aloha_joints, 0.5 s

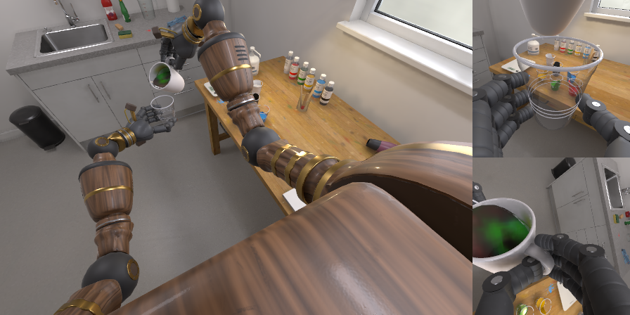R joints 54 1 77 24 -87 7, 807 -152 512, 64 39 -66, 75 -13 65, 0, tips 0 -7 143, 23 -8 140, 0 1 145, -23 1 144. L joints 33 -12 67 59 -59 19, 740 -72 348, 49 -85 -21, -87 -50 0, 52, tips 0 38 145, 23 -34 146, 0 -31 147, -23 -27 147. Torso joints 916. Camera 118 -34 851, 54 -28 -79, -47 -89 0
[0.570, -0.216, 1.164, 1.030, -1.029, 0.336, 0.41, 0.000, 0.038, 0.145, 0.023, -0.034, 0.146, 0.000, -0.031, 0.147, -0.023, -0.027, 0.147, 0.945, 0.015, 1.349, 0.418, -1.523, 0.116, 0.00, 0.000, -0.007, 0.143, 0.023, -0.008, 0.140, 0.000, 0.001, 0.145, -0.023, 0.001, 0.144, 0.916]

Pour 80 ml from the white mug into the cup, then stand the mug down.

[0.567, -0.217, 1.169, 1.027, -1.030, 0.338, 0.29, 0.000, 0.033, 0.144, 0.023, -0.032, 0.146, 0.000, -0.027, 0.146, -0.023, -0.025, 0.146, 0.857, -0.100, 1.509, 0.138, -1.484, -0.055, 0.00, 0.000, 0.011, 0.133, 0.023, -0.013, 0.139, 0.000, -0.011, 0.139, -0.023, -0.011, 0.139, 0.916]
